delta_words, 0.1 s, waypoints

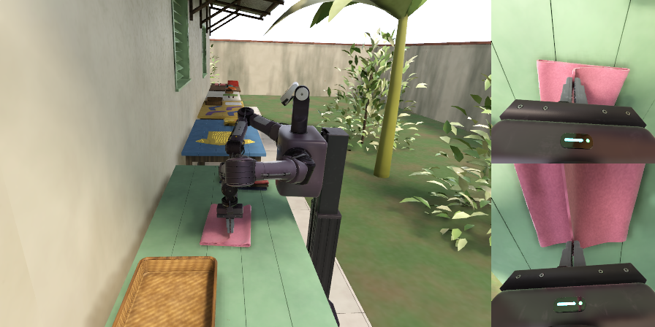R -37 752 1485, 3 100 0, -100 3 2, 3. L -44 752 1170, 4 100 0, -100 4 2, 4. Base. Camera 1625, 1 35 94, 100 -3 0

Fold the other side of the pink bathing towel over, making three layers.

R right 7 down 6 tipaway 0 close 3 L right 7 down 6 tipright 1 open 2 B500500500
